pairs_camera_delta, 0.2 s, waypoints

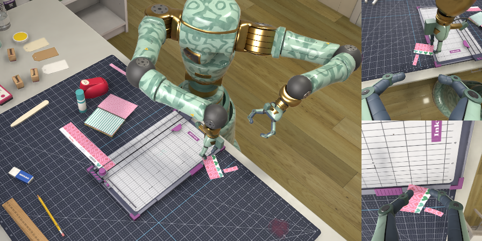R 85 100 1281, -4 64 77, 72 -51 47, 22, tips 0 -17 97, 0 16 97. L 212 28 1224, -66 69 30, -48 -69 54, 42, tips 0 27 84, 0 -26 85. Camera 1838, 5 -64 -77

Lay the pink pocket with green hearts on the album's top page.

R: position x=+12 y=+7 z=-12 grip=+36 thumb thumb_x=+0 thumb_y=-18 thumb_z=+0 index index_x=+0 index_y=+18 index_z=+0 | L: grip=+1 thumb thumb_x=+0 thumb_y=+0 thumb_z=+0 index index_x=+0 index_y=+0 index_z=+0
